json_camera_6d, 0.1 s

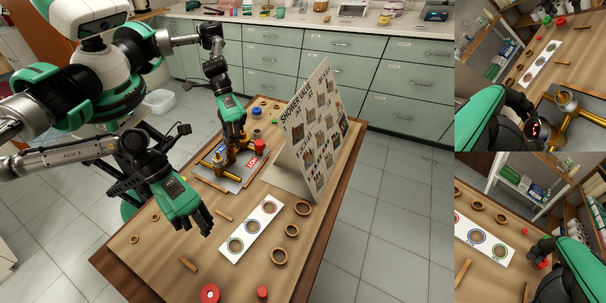R -78 156 518, 9 71 70, 71 44 -54, 69, tips 15 4 124, 24 89 126, 7 88 125, -10 40 66, -21 39 60. L 9 -50 729, 8 73 68, -42 -60 68, 29, tips 15 -23 124, 24 -67 125, 6 -67 125, -10 -43 56, -22 -42 51. Base. Camera 604, -8 -72 -69
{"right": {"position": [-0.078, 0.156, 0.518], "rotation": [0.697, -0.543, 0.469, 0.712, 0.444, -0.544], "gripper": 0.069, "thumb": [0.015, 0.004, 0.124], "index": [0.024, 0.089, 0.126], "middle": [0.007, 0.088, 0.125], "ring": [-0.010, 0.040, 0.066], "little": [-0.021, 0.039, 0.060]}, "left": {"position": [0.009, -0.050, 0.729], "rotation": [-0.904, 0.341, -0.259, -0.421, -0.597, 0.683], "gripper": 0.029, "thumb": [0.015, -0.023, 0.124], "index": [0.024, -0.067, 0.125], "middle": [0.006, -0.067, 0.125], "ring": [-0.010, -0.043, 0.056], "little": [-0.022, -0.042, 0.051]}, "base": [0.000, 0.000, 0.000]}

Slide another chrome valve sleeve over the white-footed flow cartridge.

{"right": {"position": [-0.078, 0.156, 0.518], "rotation": [0.697, -0.543, 0.469, 0.712, 0.444, -0.544], "gripper": 0.069, "thumb": [0.015, 0.004, 0.124], "index": [0.024, 0.089, 0.126], "middle": [0.007, 0.089, 0.125], "ring": [-0.010, 0.040, 0.066], "little": [-0.021, 0.039, 0.060]}, "left": {"position": [0.009, -0.039, 0.740], "rotation": [-0.904, 0.341, -0.258, -0.421, -0.597, 0.683], "gripper": 0.015, "thumb": [0.016, -0.036, 0.121], "index": [0.023, -0.061, 0.124], "middle": [0.006, -0.060, 0.122], "ring": [-0.010, -0.043, 0.055], "little": [-0.021, -0.041, 0.051]}, "base": [0.000, 0.000, 0.000]}
